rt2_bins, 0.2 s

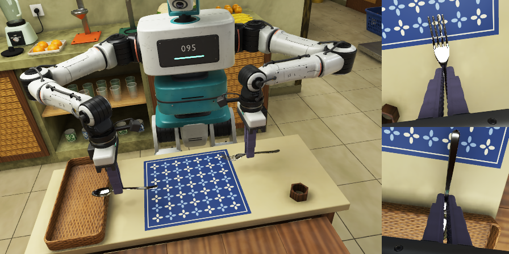R 485 -248 73, 0 0 -100, 100 6 0, 6. L 378 158 64, 0 0 -100, -100 -8 0, 6. Base. Camera 1141 -35 694, -83 2 -55, 7 99 -8

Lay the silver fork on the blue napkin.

0 128 128 128 128 128 128 255 139 102 146 128 128 128 255 128 128 128
